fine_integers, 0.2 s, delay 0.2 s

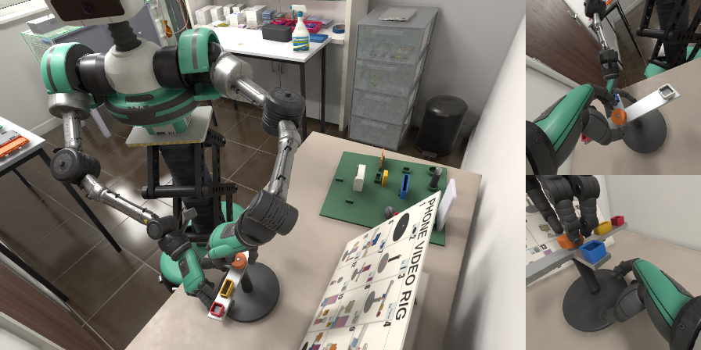R 527 278 30, -2 72 -69, 99 11 9, 72, tips 16 4 124, 24 90 126, 6 91 125, -10 40 66, -21 39 60. L 525 325 162, -1 0 -100, 24 97 0, 46, tips 15 -17 124, 23 -77 125, 6 -78 125, -10 -41 61, -22 -40 56. Base. Camera 870 474 721, -73 -14 -68, -7 99 -12
52695,27818,2978,-16275,-18798,-7865,7193,1638,352,12427,2358,9029,12555,586,9060,12523,-983,4009,6608,-2136,3929,5960,52519,32537,16225,-3783,-31106,-38,4569,1464,-1689,12405,2319,-7725,12489,604,-7791,12477,-987,-4068,6142,-2162,-3985,5599,0,0,0

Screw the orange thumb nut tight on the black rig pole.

52781,27641,2329,-16327,-18979,-7907,7219,339,351,12327,2356,9047,12553,584,9076,12524,-950,4023,6571,-2067,3935,5884,52517,32554,16160,8442,-30227,60,4417,1461,-1728,12406,2410,-7658,12521,617,-7694,12481,-986,-4043,6586,-2086,-3912,5887,-9,-7,-1
